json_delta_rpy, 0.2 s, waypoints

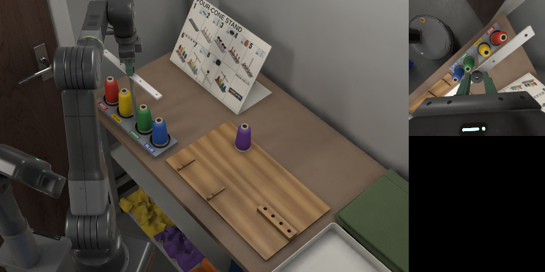R 603 99 261, 0 0 -100, 93 38 0, 28. Base. Camera -595 -490 1469, 63 18 -76, 28 -96 1

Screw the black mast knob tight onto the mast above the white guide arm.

{"arm": {"position": {"x": 0.2, "y": -0.1, "z": 0.3}, "rotation": {"roll": 0.2, "pitch": 0.2, "yaw": -28.8}, "grip": 0.17}, "base": {"forward": -0.2, "left": 0.1, "turn_left": 0.0}}
